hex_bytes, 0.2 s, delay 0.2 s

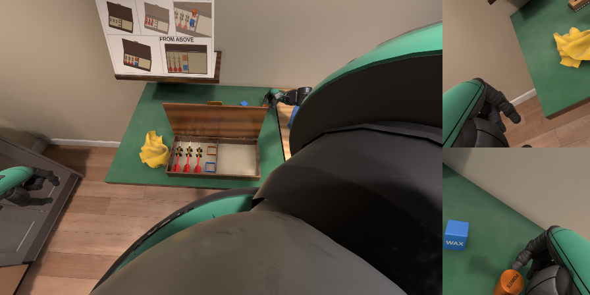R 231 598 595, -30 95 9, -18 -15 97, 19, tips 15 21 125, 15 68 126, 6 43 74, -10 40 66, -21 39 60. L -459 434 116, 0 100 0, 9 0 -100, 17, tips 15 -24 125, 15 -69 125, 6 -43 74, -10 -41 66, -22 -39 59. Base. Head -35 59. Camera 636, 0 86 50, 100 0 0

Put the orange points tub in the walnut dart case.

8347E875C7EF7FD80AFB880082D7E98057CE7E58018007E58018007E67F48007F3800800800800800800D32800800800800800800800800800800800800800800800800800800800800
